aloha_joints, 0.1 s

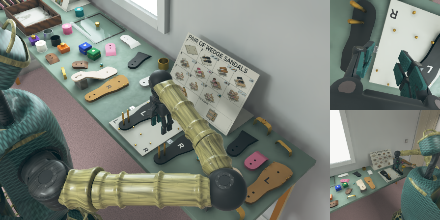R joints 106 52 86 128 -77 -91 77, 559 -149 100, 1 0 -100, 0 100 0, 53. Torso joints 474. Base. Camera -60 -898 1138, 46 54 -70, 76 -65 0
[1.849, 0.900, 1.507, 2.238, -1.351, -1.587, 1.338, 0.47, 0.474, 0.000, 0.000, 0.000]

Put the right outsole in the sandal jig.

[1.881, 0.940, 1.526, 2.258, -1.310, -1.614, 1.327, 0.47, 0.473, 0.000, 0.000, 0.000]
